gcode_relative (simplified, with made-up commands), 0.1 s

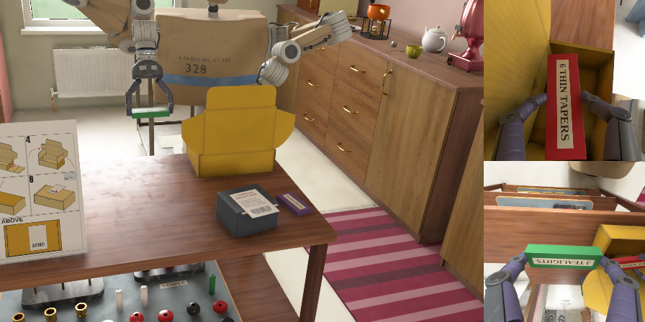R 372 -233 960, 39 5 -92, -12 99 0, 107, tips 0 -64 146, 0 60 147. L 445 12 893, 21 -53 -82, -93 -37 0, 50, tips 0 32 146, 0 -34 146. Base. Camera 1789 -274 1497, -87 21 -44, 20 98 6

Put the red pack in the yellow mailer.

T1 G91 G1 X0.0 Y0.0 Z0.0 A0.0 B0.0 C0.0 S92.2
T2 G91 G1 X-0.6 Y0.6 Z-13.5 A0.0 B0.0 C0.0 S35.0
